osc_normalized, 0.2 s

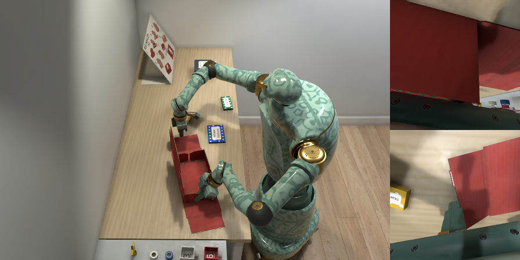R 536 -272 49, 0 -1 -100, 2 100 -1, 0. L 545 121 24, 58 -1 -82, 2 100 0, 2. Base. Camera 745 1021 1389, -15 -69 -71, -97 23 -2

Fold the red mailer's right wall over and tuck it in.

[0.000, 0.050, 0.062, 0.000, 0.000, 0.000, 1.00, 0.000, 0.000, 0.000, 0.000, 0.000, 0.000, 1.00, 0.000, 0.000, 0.000]
